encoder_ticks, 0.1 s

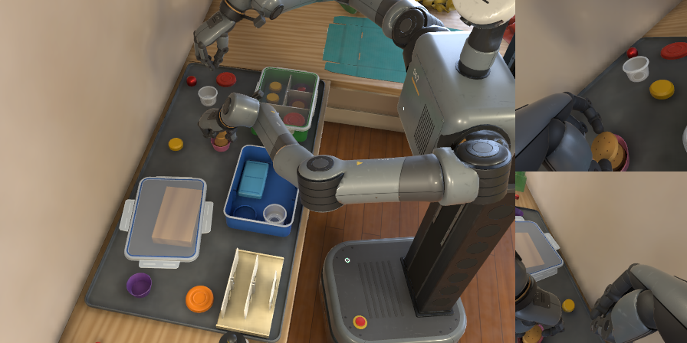R joints 38 77 -22 119 72 -75 31, 581 -270 265, 0 -1 -100, 97 26 0, 0, tips 17 42 123, 24 53 125, 6 51 125, -13 52 121. L joints 83 14 -92 76 58 -41 63, 576 -217 51, -11 -12 -99, -82 58 2, 20, tips 17 -21 108, 26 -70 109, 6 -44 66, -13 -42 59. Torso joints 623. Camera 549 785 1126, -5 -63 -78, -100 7 0
2484,2924,1801,3404,2865,1197,2405,0,17,42,123,24,53,125,6,51,125,-13,52,121,2987,2210,1005,2916,2711,1579,2766,20,17,-21,108,26,-70,109,6,-44,66,-13,-42,59,623

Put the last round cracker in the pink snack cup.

2484,2923,1801,3404,2865,1197,2405,0,17,45,122,24,51,124,6,50,124,-13,52,121,2988,2209,1002,2916,2704,1576,2771,5,18,-23,107,26,-66,107,6,-44,67,-13,-42,60,623
